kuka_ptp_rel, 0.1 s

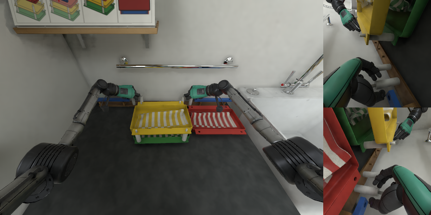R joints 60 28 -35 58 81 -54 -105, 727 -196 73, 67 1 -74, 0 100 1, 30, tips 15 24 124, 24 69 125, 7 70 125, -10 40 66, -21 39 59. L joints 56 17 -15 58 63 -63 -108, 729 191 72, 67 0 -75, 0 100 0, 30, tips 15 -24 124, 24 -69 125, 6 -69 125, -10 -40 66, -21 -39 59. Torso joints 199. Base. Head 0 33. Camera 168 0 510, 73 0 -69, 0 -100 0

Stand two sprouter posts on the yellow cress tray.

R: GRIP(23.8)
R: SET_thumb({thumb_x 0.0, thumb_y 2.6, thumb_z 0.0})
R: SET_index({index_x 0.0, index_y -2.5, index_z 0.0})
R: SET_middle({middle_x 0.0, middle_y -2.5, middle_z 0.0})
L: PTP_REL {A1 0.14, A2 -0.06, A3 -0.01, A4 -0.24, A5 0.01, A6 0.03, A7 -0.11}
L: GRIP(24.6)
L: SET_thumb({thumb_x -0.1, thumb_y -2.5, thumb_z 0.0})
L: SET_index({index_x 0.0, index_y 2.0, index_z 0.0})
L: SET_middle({middle_x 0.0, middle_y 2.0, middle_z 0.0})
